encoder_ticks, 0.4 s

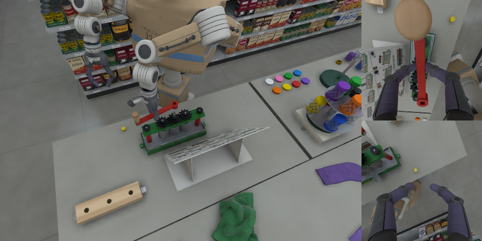R joints 132 21 -112 114 -64 17 -106, 400 -144 315, 26 9 -96, 35 -94 0, 36, tips 0 -26 146, 0 26 147. L joints 126 2 -126 89 -56 37 -126, 412 111 259, -1 0 -100, -53 -84 0, 12, tips 0 13 145, 0 -16 145. Torso joints 595. Base. Camera 794 402 944, -50 -21 -84, -43 90 3
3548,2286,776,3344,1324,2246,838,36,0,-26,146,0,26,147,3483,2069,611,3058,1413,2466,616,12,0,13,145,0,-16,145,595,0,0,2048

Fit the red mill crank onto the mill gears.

3548,2286,776,3344,1324,2246,838,36,0,-27,146,0,26,147,3487,2058,591,3047,1435,2475,527,0,0,-16,128,0,28,116,595,0,0,2048
